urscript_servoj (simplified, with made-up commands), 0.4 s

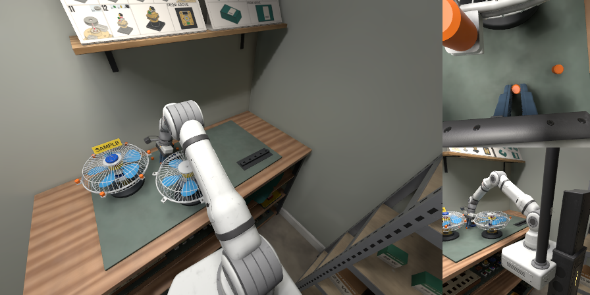R joints -2 54 75 24 56 69, 705 100 30, -6 34 -94, 99 16 0, 14. Torso joints 519. Base. Camera -2 111 707, 66 -35 -67, -47 -88 0
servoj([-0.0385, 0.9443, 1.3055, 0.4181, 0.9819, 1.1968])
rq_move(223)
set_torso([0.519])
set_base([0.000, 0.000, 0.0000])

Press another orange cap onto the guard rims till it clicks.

servoj([-0.0163, 0.8023, 1.3511, 0.3804, 1.1005, 1.1500])
rq_move(255)
